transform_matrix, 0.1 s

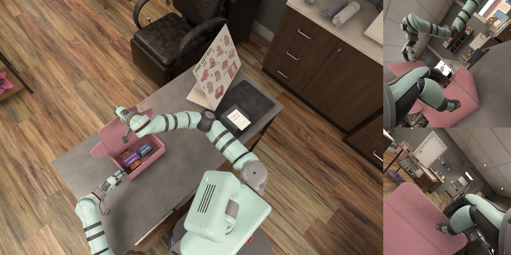R 654 -18 303, 42 0 -91, 91 -1 42, 19, tips 13 23 105, 17 55 106, 3 56 106. L 516 137 75, 12 -67 -74, -13 72 -68, 41, tips 13 -13 105, 18 -66 105, 3 -67 105. Base. Camera 76 171 1252, 30 -35 -89, -70 -71 4
right matrix: 0.010 0.906 0.423 0.654 1.000 -0.009 -0.004 -0.018 0.000 0.423 -0.906 0.303; gripper: 0.019; thumb: 0.013 0.023 0.105; index: 0.017 0.055 0.106; middle: 0.003 0.056 0.106
left matrix: -0.985 -0.129 0.118 0.516 -0.175 0.724 -0.667 0.137 0.001 -0.677 -0.736 0.075; gripper: 0.041; thumb: 0.013 -0.013 0.105; index: 0.018 -0.066 0.105; middle: 0.003 -0.067 0.105
base: 0.000 0.000 0.000

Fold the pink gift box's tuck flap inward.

right matrix: 0.010 0.907 0.422 0.654 1.000 -0.009 -0.003 -0.018 0.001 0.422 -0.907 0.294; index: 0.017 0.054 0.105
left matrix: -0.985 -0.129 0.113 0.515 -0.171 0.728 -0.664 0.136 0.004 -0.673 -0.739 0.071; gripper: 0.040; index: 0.018 -0.065 0.105; middle: 0.003 -0.064 0.106
